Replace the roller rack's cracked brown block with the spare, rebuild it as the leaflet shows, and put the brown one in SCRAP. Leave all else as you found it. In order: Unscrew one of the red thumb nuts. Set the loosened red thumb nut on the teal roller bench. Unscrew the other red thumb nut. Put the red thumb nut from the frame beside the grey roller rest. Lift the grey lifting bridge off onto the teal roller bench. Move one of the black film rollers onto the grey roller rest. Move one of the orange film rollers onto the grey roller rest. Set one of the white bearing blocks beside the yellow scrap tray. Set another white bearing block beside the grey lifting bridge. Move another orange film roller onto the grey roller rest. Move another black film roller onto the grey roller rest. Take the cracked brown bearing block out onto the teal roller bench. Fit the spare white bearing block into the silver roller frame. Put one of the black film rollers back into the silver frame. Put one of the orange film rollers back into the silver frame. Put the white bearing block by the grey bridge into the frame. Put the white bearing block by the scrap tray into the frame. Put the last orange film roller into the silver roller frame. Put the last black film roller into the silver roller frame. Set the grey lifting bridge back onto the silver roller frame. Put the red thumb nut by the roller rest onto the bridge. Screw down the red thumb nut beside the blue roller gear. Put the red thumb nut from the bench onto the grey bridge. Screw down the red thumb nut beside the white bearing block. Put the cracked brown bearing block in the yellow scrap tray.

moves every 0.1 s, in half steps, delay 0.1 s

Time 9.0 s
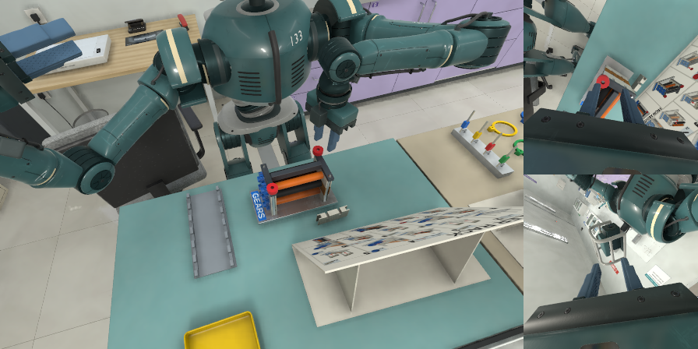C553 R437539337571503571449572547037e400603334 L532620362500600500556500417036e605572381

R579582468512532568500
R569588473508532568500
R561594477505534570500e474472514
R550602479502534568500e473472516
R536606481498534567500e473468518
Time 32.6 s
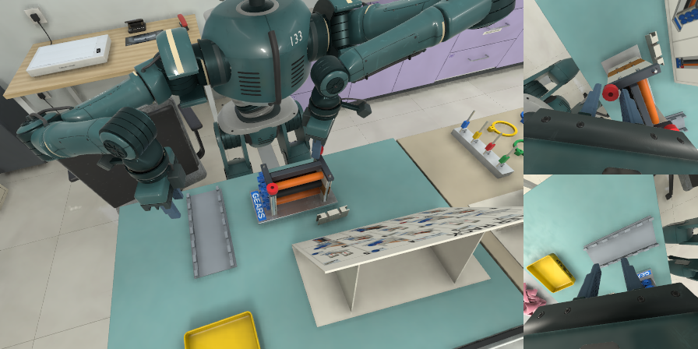C553 R447619318500600500495500600037e383590346 L530631365500600500460500408034e599553384

hold
L500500500500550500500
L500500500500600500500
L500500500500620500500
L500500500500620500500e508522494
L500500500500620500500
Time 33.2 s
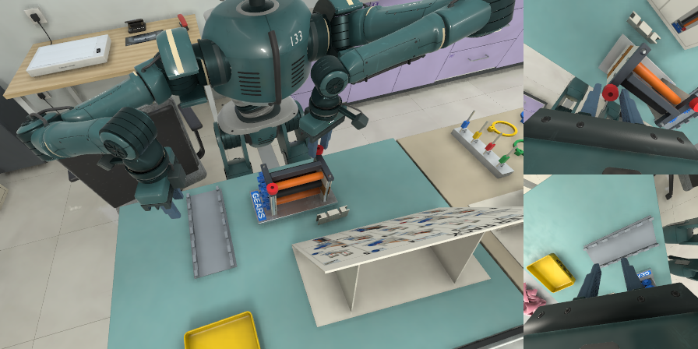C553 R447619318500600500495500600037e383590346 L530630365500600500416500445034e601557383

L500500500500620500500
L500502500500622500500
L500502500500620500500e504518495
L500500500500620500500
L500500500500620500500
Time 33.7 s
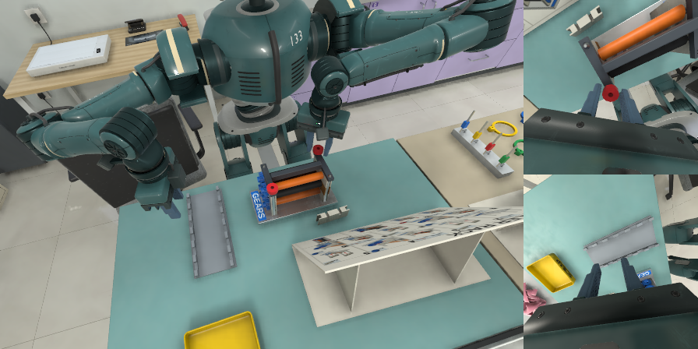C553 R447619318500600500495500600037e383589347 L530631365500600501414499551034e602563381

L500500500500622500500
L500500500500622500500e503516497
L500500500500620500500
L500500500500620500500
L500500500500620500500
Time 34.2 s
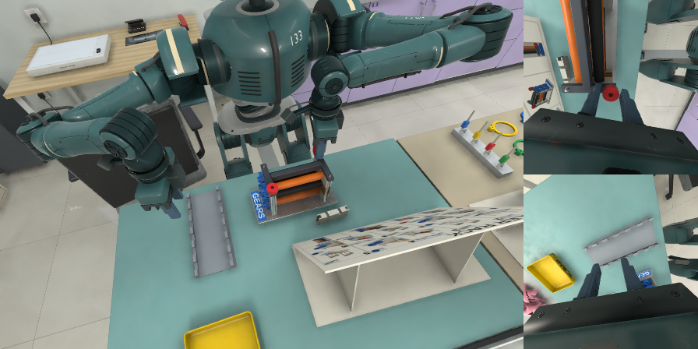C553 R447619318500600500495500600037e383589347 L530631365500600501508499600034e603568380

L502500501500620500500e503514499
L500500500500622500500
L500500500500622500500
L500500500500620500500
L500500500500620500500e499512497
